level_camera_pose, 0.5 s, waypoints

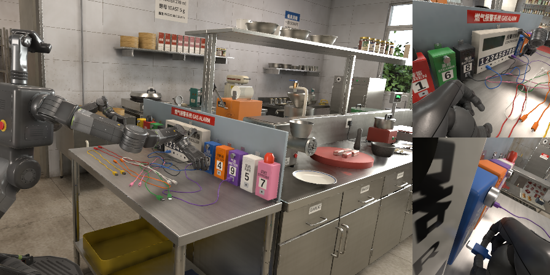R 9 493 1492, 26 96 14, 71 -9 -70, 4, tips 20 33 107, 18 58 108, 6 45 62, -10 43 55, -22 42 51. L -486 392 1834, 16 74 -65, -97 0 -24, 13, tips 15 -27 124, 15 -66 125, 6 -44 74, -10 -41 66, -21 -39 59. Base. Camera 526, 1 21 98, 100 -6 0
R502623623526596514571491430004t500500500i500500500m500500500r500500500l500500500 L379598709516574435403500476013t500500500i500500500m500500500r500500500l500500500 B500500500

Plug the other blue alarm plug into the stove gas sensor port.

R503623624525596513572491431000t501513494i502488493 Lt500500499i500499500
